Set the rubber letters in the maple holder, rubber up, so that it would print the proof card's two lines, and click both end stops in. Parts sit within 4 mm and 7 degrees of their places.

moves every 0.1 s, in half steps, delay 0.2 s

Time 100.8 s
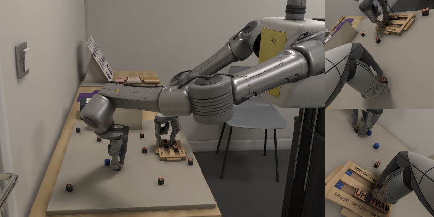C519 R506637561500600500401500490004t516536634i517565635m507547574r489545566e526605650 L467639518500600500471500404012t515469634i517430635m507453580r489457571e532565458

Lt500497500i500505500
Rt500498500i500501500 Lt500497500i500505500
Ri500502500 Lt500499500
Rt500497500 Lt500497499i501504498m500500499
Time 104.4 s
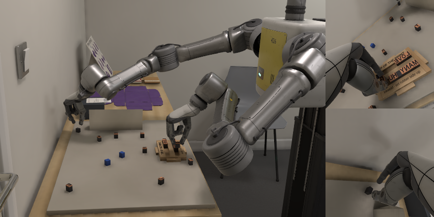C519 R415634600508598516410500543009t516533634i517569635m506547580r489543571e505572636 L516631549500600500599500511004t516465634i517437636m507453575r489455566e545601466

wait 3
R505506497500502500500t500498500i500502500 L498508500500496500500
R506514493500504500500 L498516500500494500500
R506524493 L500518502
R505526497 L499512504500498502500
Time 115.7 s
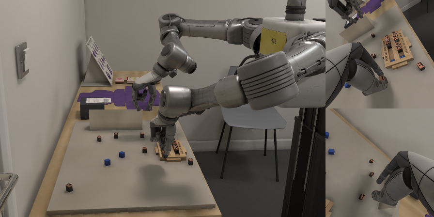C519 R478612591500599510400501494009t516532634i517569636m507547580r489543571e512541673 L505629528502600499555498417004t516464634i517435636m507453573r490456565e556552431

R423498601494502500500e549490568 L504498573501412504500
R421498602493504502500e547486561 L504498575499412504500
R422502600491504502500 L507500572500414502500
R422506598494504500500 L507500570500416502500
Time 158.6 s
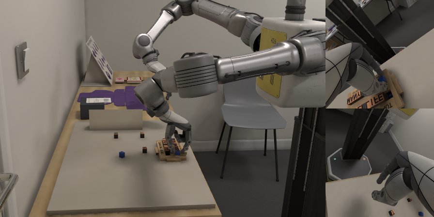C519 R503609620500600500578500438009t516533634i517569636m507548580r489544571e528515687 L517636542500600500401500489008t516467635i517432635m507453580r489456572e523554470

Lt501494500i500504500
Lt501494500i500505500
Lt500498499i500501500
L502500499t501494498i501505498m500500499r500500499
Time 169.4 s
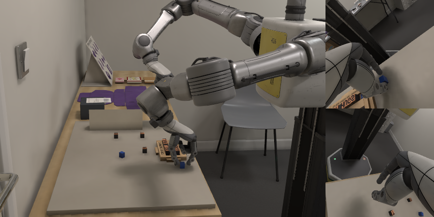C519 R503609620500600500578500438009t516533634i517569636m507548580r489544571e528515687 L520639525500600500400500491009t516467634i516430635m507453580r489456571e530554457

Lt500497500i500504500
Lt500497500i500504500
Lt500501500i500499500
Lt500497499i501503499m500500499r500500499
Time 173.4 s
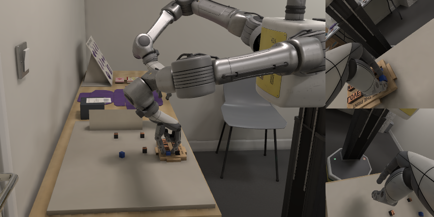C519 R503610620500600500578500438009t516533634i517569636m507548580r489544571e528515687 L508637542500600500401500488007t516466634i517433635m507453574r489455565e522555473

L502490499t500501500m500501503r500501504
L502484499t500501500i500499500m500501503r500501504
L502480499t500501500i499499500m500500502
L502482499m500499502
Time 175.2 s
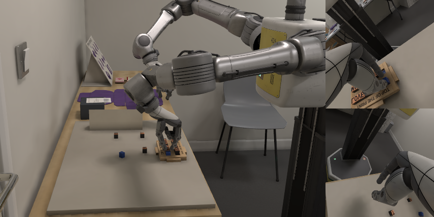C519 R503610620500600500578500438009t516533634i517569636m507548580r489544571e528515687 L508633542500600500401500488000t517461634i517439636m507453580r489456571e522553472

Lt501496500
Lt500496500
L502502499t500497499i500506498
L502510499t501488496i502515495m500500497r500500498
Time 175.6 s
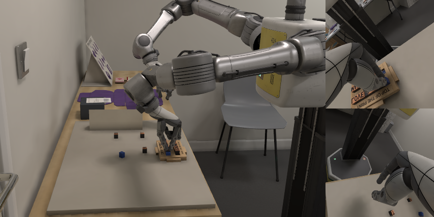C519 R503610620500600500578500438009t516533634i517569636m507548580r489544571e528515687 L508633542500600500401500488000t517457635i518443636m507453580r489456571e522553472

L502516499t500495498i501507498r500500497
L502520499t500496499i501505499m500500496r500500497
L503524497t501492498i502509497m500500497r500500497
L503532497t501491497i502510496m500500497r500499497
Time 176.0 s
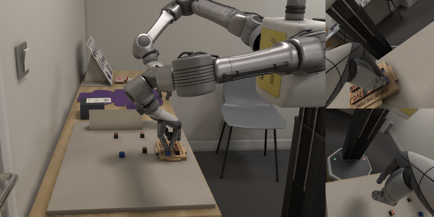C519 R503609620500600500578500438009t516533634i517569636m507548580r489544571e528515687 L508635542500600500401500488000t517457634i518445635m507452577r489456568e522554473

L503536497t501490497i502511496
Lt501489496i502513495
Lt501488496i502514495m500500499
Lt501487495i502515494
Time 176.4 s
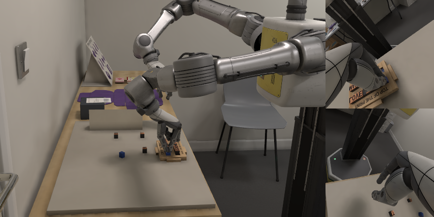C519 R504609620500600500578500438009t516533634i517569636m507548580r489544571e528515687 L508635542499600500401499488000t518456634i519445635m507452574r489455566e522555473

L503526497t501486495i502516494m500500499r500500499
L503514497t502485495i502517493e499504504
L503504497t502484494i501518492m500500499e500498502
L503498497t502482493i502519491m500500499r500499499e500498500
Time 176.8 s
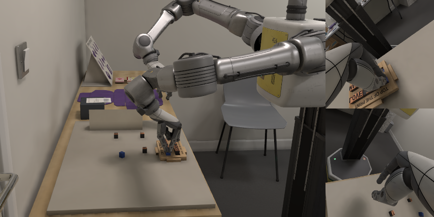C519 R503610620500600500578500438009t516533634i517569636m507548580r489544571e528515687 L508635542500600500401500488000t517456634i520445636m507452573r489455565e522555473

L500494498t502481493i504521491m500500498e500498500
Lt502480492i504522490r500499499
Lt502478492i504523490r500500499
Lt502478491i504524489m500500499r500500499
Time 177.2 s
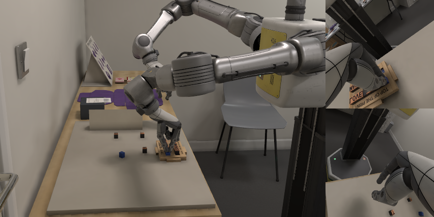C519 R503610620500600500578500438009t516533634i517569636m507548580r489544571e528515687 L508635542500600500401500488000t517456634i518445636m507452571r489454564e522554473

Lt502477490i504525488r500500499
L503498497t501489496i501510496
Lt502483494i502515494
Lt502481493i503518492m500500501r500500501
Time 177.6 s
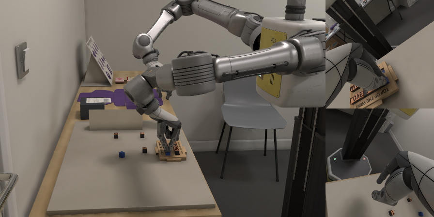C519 R503609620500600500578500438009t516533634i517569636m507548580r489544571e528515687 L508634542500600500401500488000t517456634i518445635m507452570r489454563e522553473

Lt501490496i502509496m500500503r500501503
Lt499503499i499495499m500500507r500501506
Lt498511500i498487500m499501508r500501506
Lm499500506r500501505
Lr500501503
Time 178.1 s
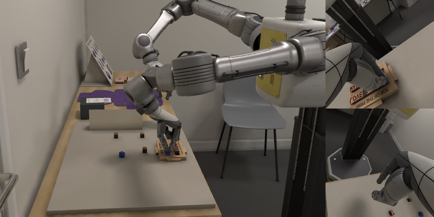C519 R503609620500600500578500438009t516533634i517569636m507548580r489544571e528515687 L508634542500600500401500488000t517457634i518442635m507453576r489456567e522553473

Lm500500501
hold
L502500499
L502504499
L500508498
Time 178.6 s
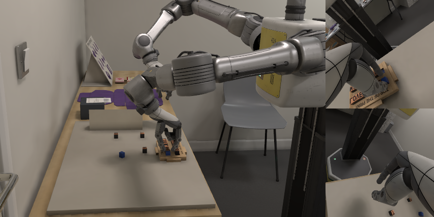C519 R503609620500600500578500438009t516533634i517569636m507548580r489544571e528515687 L508634542500600500401500488008t516467634i517433635m507453581r489457571e522554473

L500510498
L502510499
hold
hold
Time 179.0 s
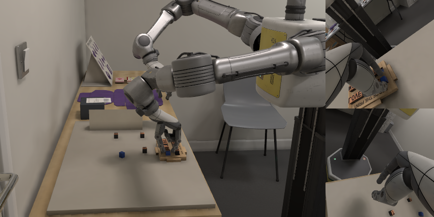C519 R503609620500600500578500438009t516533634i517569636m507548580r489544571e528515687 L508637542501600500401501488008t516467634i517433635m507453581r489457571e522555473

hold
Lt500497500i500502500
Lt501495500i501505500
Lt500497500
Li500501500
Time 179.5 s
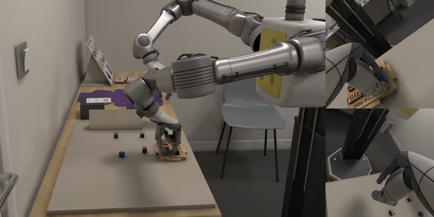C519 R503609620500600500578500438009t516533634i517569636m507548580r489544571e528515687 L508637542500600500401500488005t516465634i517434636m507453580r489457571e522555473

Lt500495498i500505498m500500499r500500499
Lt501490497i501509497m500500496r500500497
L500498498t501488496i502511496
L500494498t501489497m500500497r500500497
L502490499t501489497m500500497r500500497
Lt501489497m500500497r500500497
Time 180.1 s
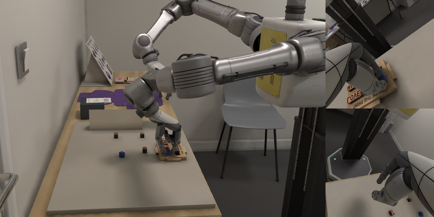C519 R503610620500600500578500438009t516533634i517569636m507548580r489544571e528515687 L508637542500600500401500488003t516463634i517436635m507453577r489457568e522555473

Lt501488497m500500497r500500497
Lt501488497m500500497r500499497
Lt501489497m500500497r500499497
L503500497t501489497m500500497r500499497
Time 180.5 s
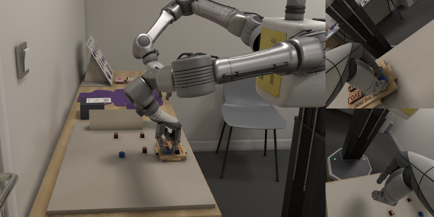C519 R503610620500600500578500438009t516533634i517569636m507548580r489544571e528515687 L508636542500600500401500488003t516463634i517436635m507452573r489456564e522555473

L503502497t501489497m500500497r500499498
L503504497t501489497m500499497
Lt501489497r499498499
Lt501489497
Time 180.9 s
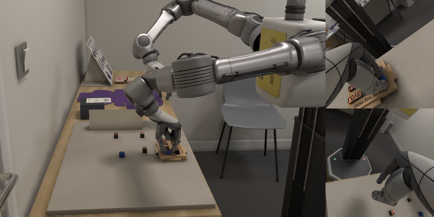C519 R503609620500600500578500438009t516533634i517569636m507548580r489544571e528515687 L508636542500600500401500488003t516463634i517436635m507452569r489455561e522555473

L502500499
hold
Lt501493498i501507498
Lt500498500i500502500
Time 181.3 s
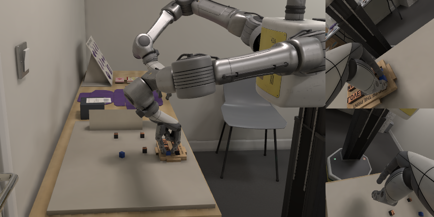C519 R503610620500600500578500438009t516533634i517569636m507548580r489544571e528515687 L508637542500600500401500488003t516463634i517436635m507451568r488453560e522555473

Lt500501500i500499500
hold
Lt500501500i500499500
Li500499500
Lt500502500i500498500
hold
Lt500502500m500500502r500501502
Li499499500m500499504r500502505
L502494499m500501507r500501506
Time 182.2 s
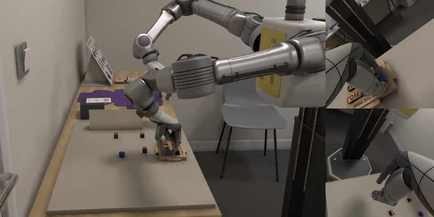C519 R503610620500600500578500438009t516533634i517569636m507548580r489544571e528515687 L508637542500600500401500488009t516467635i517432636m507451568r488453561e522555473

L502482499m500504506r501501506
L500472498500498500500m500501506r501501505
L494468499500488500500m500500505r500502504
L486472499502474500500e503482488
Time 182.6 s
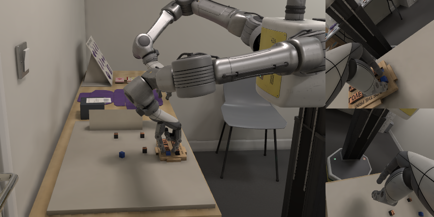C519 R503610620500600500578500438009t516533634i517569636m507548580r489544571e528515687 L508634542500600500401500488009t516467635i516431636m507454576r489456568e522554472

L471484499502450500500
L459494498500430500500r500500501
L451500498500418500500
L449500498500412502500e520496460
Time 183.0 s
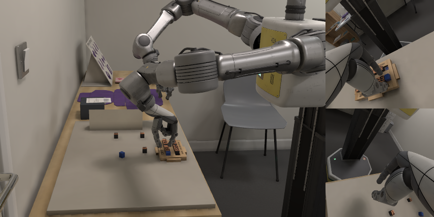C519 R503610620500600500578500438009t516533634i517569636m507548580r489544571e528515687 L502631542500600500410500457009t516468635i516431636m507453580r489457571e524551468

L449498500501410502500e520492462
L447498499501410502500e522488460
L447498497502410500500e518482467
L449500498501410502500
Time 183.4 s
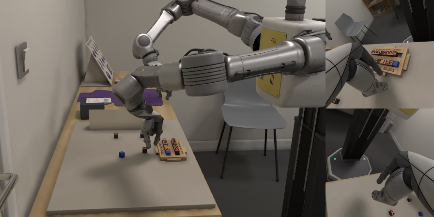C519 R503609620500600500578500438009t516533634i517569636m507548580r489544571e528515687 L491631542500600499452500412009t516468635i516431636m507453580r489457571e528549459

L449500500501410502500
L449498500501412502500
L453498499501418502500
Re495504497 L460498502501426502500e507516489
